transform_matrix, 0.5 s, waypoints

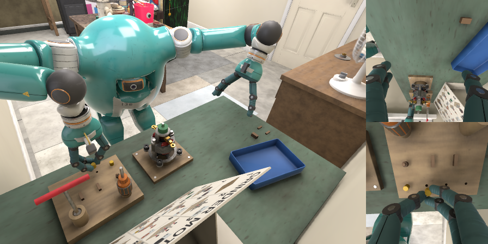R 434 -251 62, 1 0 -100, 10 -99 0, 0, tips 0 -9 145, 12 12 147, -12 2 145. L 469 223 132, 6 -42 -90, 99 11 1, 126, tips 0 75 145, 12 -74 147, -12 -74 147. Base. Camera 854 -263 526, -62 45 -65, 54 84 7
right matrix: 0.995 0.103 0.010 0.434 0.103 -0.995 0.003 -0.251 0.011 -0.002 -1.000 0.062; gripper: 0.000; thumb: 0.000 -0.009 0.145; index: 0.012 0.012 0.147; middle: -0.012 0.002 0.145
left matrix: -0.101 0.993 0.056 0.469 0.899 0.115 -0.422 0.223 -0.426 0.008 -0.905 0.132; gripper: 0.126; thumb: 0.000 0.075 0.145; index: 0.012 -0.074 0.147; middle: -0.012 -0.074 0.147
base: 0.000 0.000 0.000

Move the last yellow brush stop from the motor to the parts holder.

right matrix: 0.995 0.103 0.002 0.435 0.103 -0.995 0.004 -0.250 0.003 -0.004 -1.000 0.052; thumb: 0.000 -0.005 0.143; index: 0.012 0.002 0.143
left matrix: -0.100 0.993 0.056 0.468 0.899 0.115 -0.422 0.222 -0.426 0.008 -0.905 0.132
